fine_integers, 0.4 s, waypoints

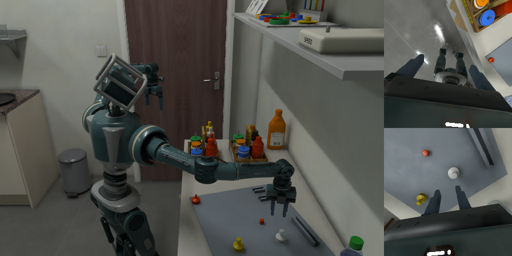R 299 -720 159, 0 -1 -100, 54 -84 1, 36. L 334 114 407, 0 0 -100, 0 -100 0, 110. Base. Camera -642 -1172 982, 64 65 -41, 71 -71 -1
29857,-71996,15890,30077,8836,-37,3600,33371,11410,40678,31411,0,3,11000,0,0,0

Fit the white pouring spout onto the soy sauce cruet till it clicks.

31271,-73410,11890,30034,8983,17,3600,33389,11434,40697,31411,0,2,11000,14,11,1
